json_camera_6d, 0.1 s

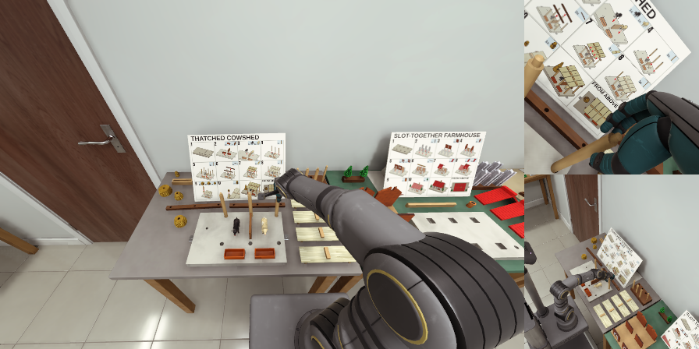R 59 80 668, -1 70 71, -1 -71 70, 24, tips 12 21 104, 20 58 105, 5 57 105. Base. Camera 662, 0 -74 -68
{"arm": {"position": [0.059, 0.080, 0.668], "rotation": [-1.000, 0.001, -0.019, -0.014, -0.713, 0.701], "gripper": 0.024, "thumb": [0.012, 0.021, 0.104], "index": [0.020, 0.058, 0.105], "middle": [0.005, 0.057, 0.105]}, "base": [0.000, 0.000, 0.000]}

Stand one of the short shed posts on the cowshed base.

{"arm": {"position": [0.062, 0.038, 0.638], "rotation": [-1.000, 0.000, -0.020, -0.014, -0.712, 0.702], "gripper": 0.025, "thumb": [0.012, 0.021, 0.104], "index": [0.020, 0.059, 0.105], "middle": [0.005, 0.057, 0.105]}, "base": [0.000, 0.000, 0.000]}
